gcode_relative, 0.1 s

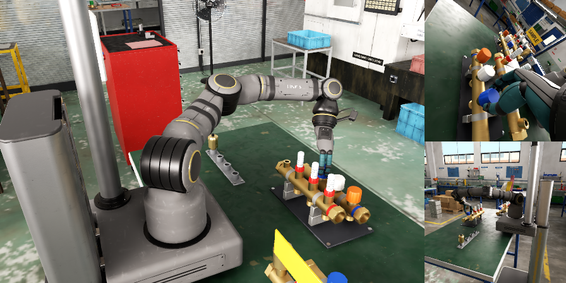R 500 59 101, 0 0 -100, -64 -77 0, 28, tips 11 17 104, 20 57 106, 5 58 105. Base. Camera -75 -594 620, 32 83 -46, 93 -37 -4

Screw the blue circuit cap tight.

G91 G1 X-0.6 Y0.0 Z-0.8 A0.0 B-0.2 C0.7 S30.4
M100 (index) 0.2 1.3 0.2
M100 (middle) -0.2 1.2 0.1
